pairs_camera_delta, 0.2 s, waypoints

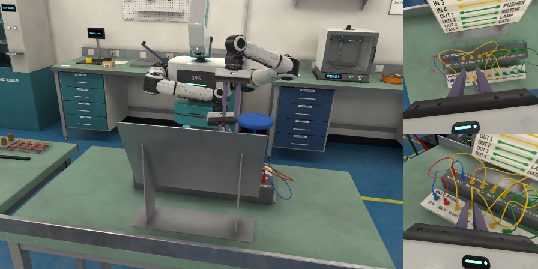R 105 58 1389, 11 90 -42, -98 4 -17, 12. L 105 -76 1234, -7 98 17, -99 -10 14, 30. Base. Camera 725, 3 -92 -39

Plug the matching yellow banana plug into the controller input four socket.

R: position x=+2 y=+20 z=+8 rotation rx=+0.1 ry=-0.1 rz=-0.2 grip=-12 | L: position x=+0 y=+0 z=+0 rotation rx=+0.0 ry=+0.0 rz=-0.1 | base forward=+0 left=+0 turn_left=+0.0
